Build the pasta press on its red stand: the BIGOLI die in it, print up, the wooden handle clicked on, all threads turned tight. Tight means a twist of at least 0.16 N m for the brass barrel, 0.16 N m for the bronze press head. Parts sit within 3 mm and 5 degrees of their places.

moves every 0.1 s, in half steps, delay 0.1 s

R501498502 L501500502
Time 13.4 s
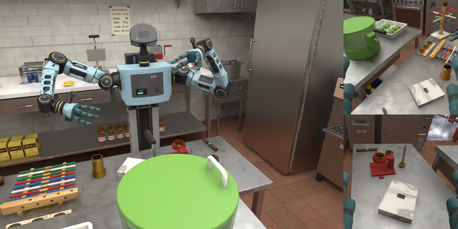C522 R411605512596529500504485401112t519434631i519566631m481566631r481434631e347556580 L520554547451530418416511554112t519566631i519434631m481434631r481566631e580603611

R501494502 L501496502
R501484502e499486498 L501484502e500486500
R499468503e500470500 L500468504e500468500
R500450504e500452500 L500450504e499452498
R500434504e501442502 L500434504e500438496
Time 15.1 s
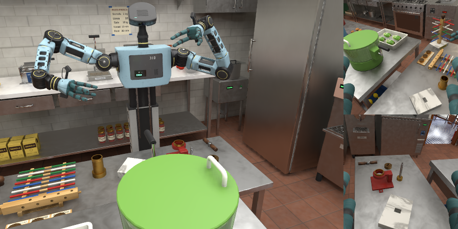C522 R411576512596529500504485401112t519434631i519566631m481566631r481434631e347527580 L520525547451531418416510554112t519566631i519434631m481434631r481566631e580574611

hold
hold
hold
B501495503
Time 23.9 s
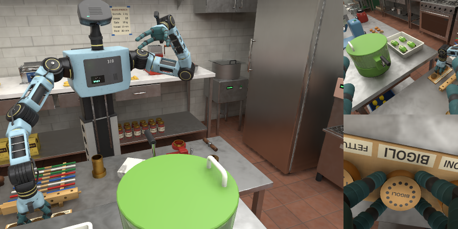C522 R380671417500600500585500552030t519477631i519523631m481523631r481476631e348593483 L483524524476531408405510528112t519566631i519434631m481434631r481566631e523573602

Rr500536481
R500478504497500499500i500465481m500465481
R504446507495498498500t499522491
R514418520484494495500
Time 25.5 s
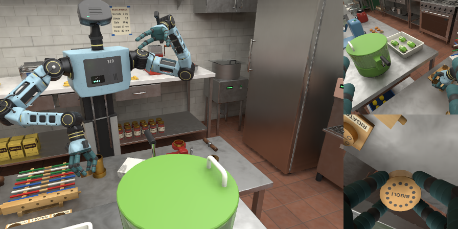C522 R418643459529587461549522585025t520479630i519521631m481521631r481479631e326592492 L483524524476531408405510528112t519566631i519434631m481434631r481566631e523573602

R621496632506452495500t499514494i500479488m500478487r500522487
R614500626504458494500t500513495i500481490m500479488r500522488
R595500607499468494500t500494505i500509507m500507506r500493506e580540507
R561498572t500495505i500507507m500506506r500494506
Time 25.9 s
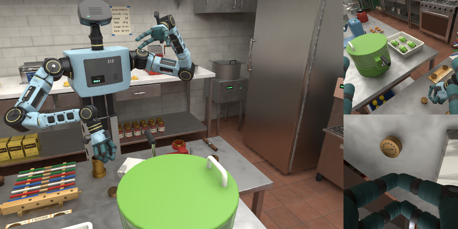C522 R437642480539588472526518595000t518492626i519502625m481505625r481495626e339601492 L483524524476531408405510528112t519566631i519434631m481434631r481566631e523573602

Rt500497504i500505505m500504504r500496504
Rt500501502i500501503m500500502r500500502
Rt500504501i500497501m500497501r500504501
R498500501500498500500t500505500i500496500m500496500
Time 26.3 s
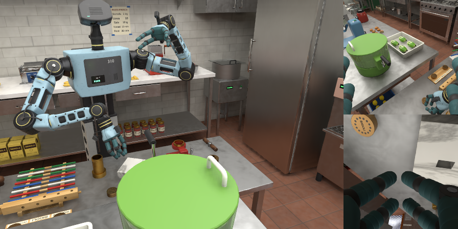C522 R445642489543587475519519596004t519488631i519508631m481510631r481490631e346604493 L484524524476530408405510528112t519566631i519434631m481434631r481566631e523573602

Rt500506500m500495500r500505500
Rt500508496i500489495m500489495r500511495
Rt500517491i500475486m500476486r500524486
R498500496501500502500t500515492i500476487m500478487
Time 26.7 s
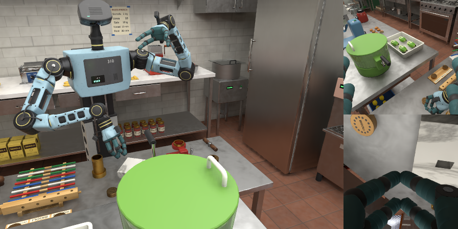C522 R445642489543587475518519597000t519494631i519506631m481506631r481494631e346604493 L483524524476531408405510528112t519566631i519434631m481434631r481566631e523573602

R494512470511506512500t500506496i500487492m500488493r500512492
R488528437523514527500t500488500i500510499m500510499r500491499
R484556398533524544500t500474501i500527501m500526501r500474501
R481580375542530555500t500474501i500529501m500528501r500472501
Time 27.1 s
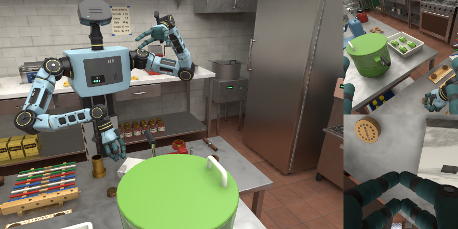C522 R444644483535591479520514597002t519489630i519507630m481508630r481492630e347604492 L483524524476530408405510528112t519566631i519434631m481434631r481566631e523573602

R481588384542528555500r500478501
R484584407536524549500
R487560444523516533500m500504500r500496500
Ri500501500r500499500
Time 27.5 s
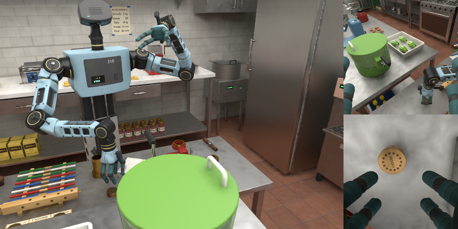C522 R441658466506600497532501595050t519466631i519533631m481533631r481467631e362602489 L484524524476531408405510528112t519566631i519434631m481434631r481566631e523573602

Rt500501500
Ri500499500m500499500r500501500
hold
hold
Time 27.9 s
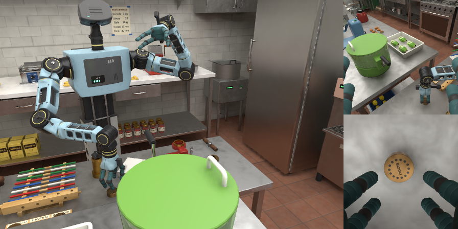C522 R440661464500600500534500594050t519467631i519533631m481533631r481467631e367601488 L483524524476530408405511528112t519566631i519434631m481434631r481566631e523573602

hold
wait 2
R496498500
hold
hold
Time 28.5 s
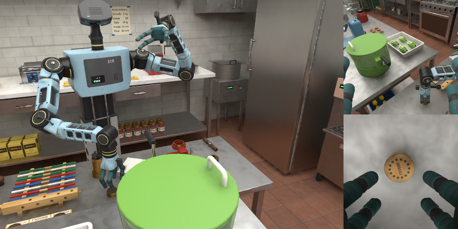C522 R440661464500600500534500594050t519467631i519533631m481533631r481467631e367601488 L483524524476530408405510528112t519566631i519434631m481434631r481566631e523573602

R498500501
hold
hold
R487526505
R479550506
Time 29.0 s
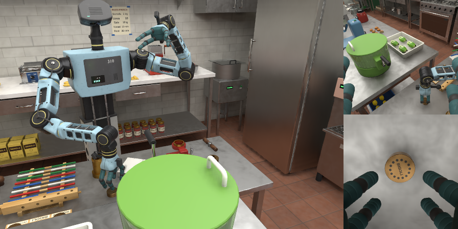C522 R440661464501600500534500594050t519467631i519533631m481533631r481467631e367601488 L483524524476530408405510528112t519566631i519434631m481434631r481566631e523573602

R477572507
R485574505
R493554504500500500500
hold
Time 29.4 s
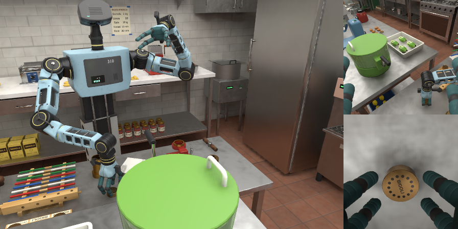C522 R437671464500600500534500594050t519467631i519533631m481533631r481467631e366603490 L483524524476531408405510528112t519566631i519434631m481434631r481566631e523573602

R496512502
hold
hold
hold
